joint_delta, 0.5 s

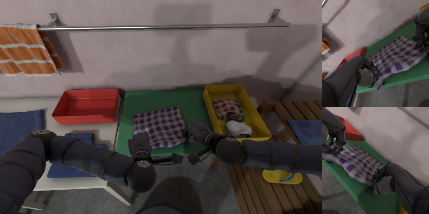R joints 50 57 -90 133 2 -55 79, 423 -108 865, 20 18 -96, 90 36 26, 0, tips 15 44 122, 22 55 126, 4 53 125, -12 49 122, -27 51 109. L joints 52 25 -101 131 -2 -114 112, 382 56 865, 27 -2 -96, -93 -26 -25, 0, tips 16 -45 121, 22 -58 125, 4 -56 124, -13 -53 121, -28 -55 110. Torso joints 710. Base. Head 0 50. Camera 127 0 1417, 64 0 -77, 0 -100 0

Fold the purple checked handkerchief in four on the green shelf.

R583479516481669484438501t501510496i498490496m501497498r500500500l500500500 L527534574516592540460500t501490496i499510496m500502499r500500500l500499500 B500500500 E501500
